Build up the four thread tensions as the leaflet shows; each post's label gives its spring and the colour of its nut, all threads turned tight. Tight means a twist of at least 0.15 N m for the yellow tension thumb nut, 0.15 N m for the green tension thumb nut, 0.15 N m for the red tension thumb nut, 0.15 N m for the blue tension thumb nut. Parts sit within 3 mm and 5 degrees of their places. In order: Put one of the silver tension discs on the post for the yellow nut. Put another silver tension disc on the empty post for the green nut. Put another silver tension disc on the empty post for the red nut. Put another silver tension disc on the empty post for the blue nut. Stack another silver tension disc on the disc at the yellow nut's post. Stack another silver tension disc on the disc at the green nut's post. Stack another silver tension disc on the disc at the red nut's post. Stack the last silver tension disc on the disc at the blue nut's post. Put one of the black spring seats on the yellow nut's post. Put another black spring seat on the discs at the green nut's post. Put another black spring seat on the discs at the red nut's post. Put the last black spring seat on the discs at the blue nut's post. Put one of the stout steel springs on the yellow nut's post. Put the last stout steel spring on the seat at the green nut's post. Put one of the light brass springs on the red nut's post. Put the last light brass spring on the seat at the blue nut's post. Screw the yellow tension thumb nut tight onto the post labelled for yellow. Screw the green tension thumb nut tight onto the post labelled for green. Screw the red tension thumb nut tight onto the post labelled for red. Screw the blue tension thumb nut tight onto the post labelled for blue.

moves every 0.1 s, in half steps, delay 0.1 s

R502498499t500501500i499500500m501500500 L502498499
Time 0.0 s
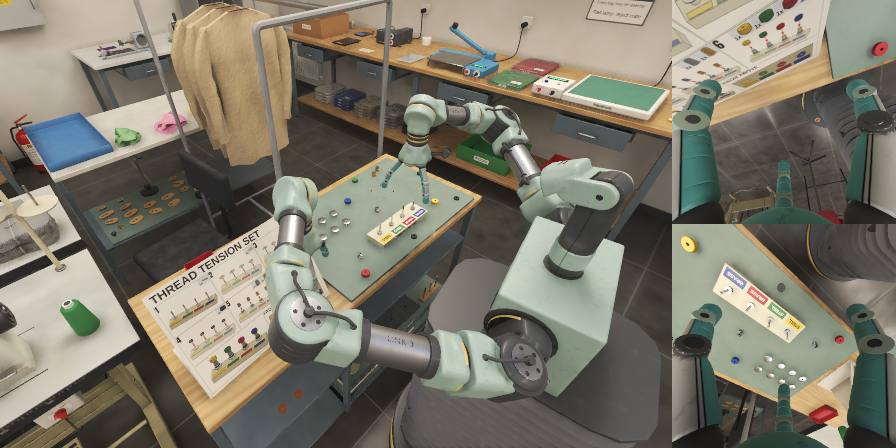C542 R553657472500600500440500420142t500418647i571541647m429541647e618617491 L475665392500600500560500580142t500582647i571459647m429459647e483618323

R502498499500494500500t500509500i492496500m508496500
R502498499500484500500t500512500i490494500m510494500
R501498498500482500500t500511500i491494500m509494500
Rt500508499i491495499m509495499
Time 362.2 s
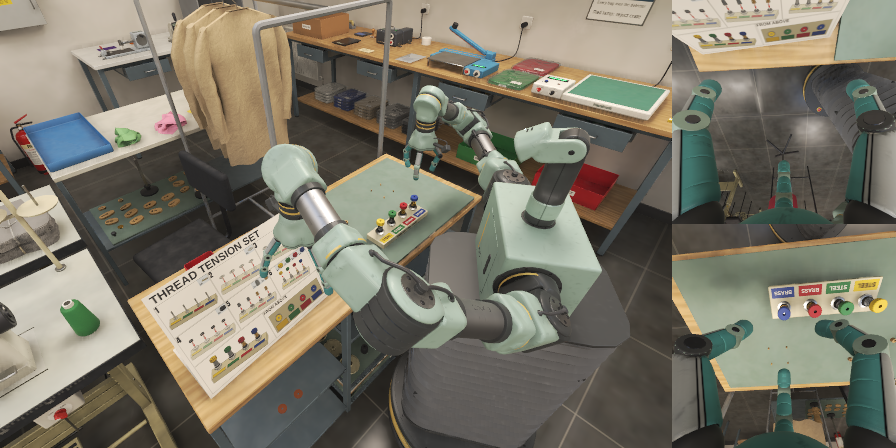C542 R566661506500600500401500484079t500452646i541524646m459524647e617638539 L478635371500600500533500594142t500582647i571459647m429459647e517597316

R502478499
hold
hold
hold
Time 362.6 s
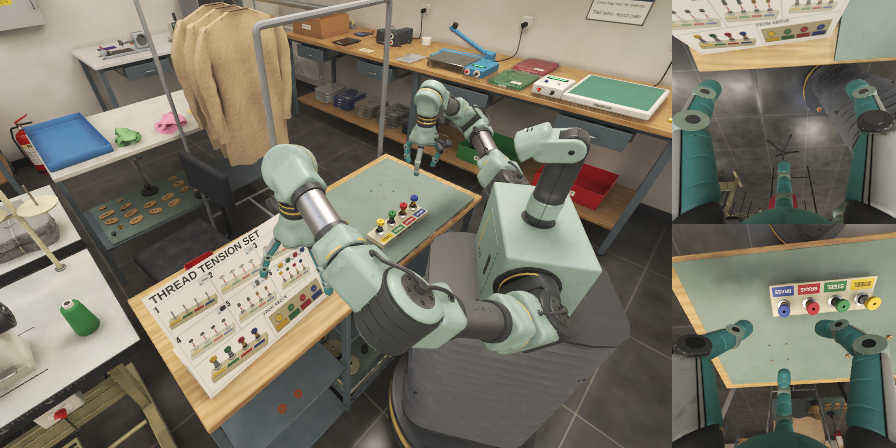C542 R566659506500600500401500484079t500452646i541524646m459524647e617635538 L478635371500600500533500594142t500582647i571459647m429459647e517597316

hold
hold
hold
hold
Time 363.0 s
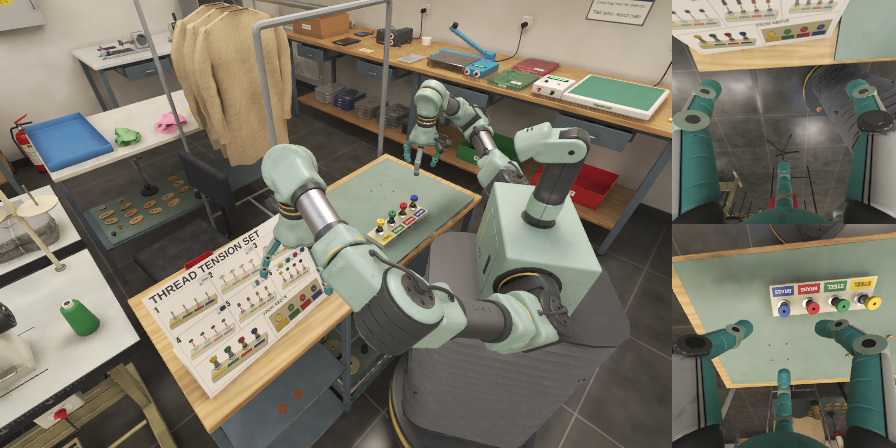C542 R566659506500600500401500484079t500452646i541524646m459524647e617635538 L478635371500600500533500594142t500582647i571459647m429459647e517597316

hold
hold
hold
hold
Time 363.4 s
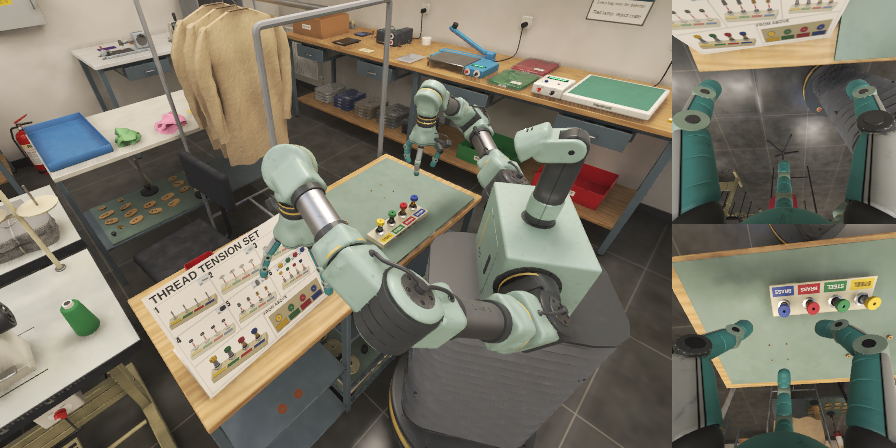C542 R566659506500600500401500484079t500452646i541524646m459524647e617635538 L478635371500600500533500594142t500582647i571459647m429459647e517597316

done
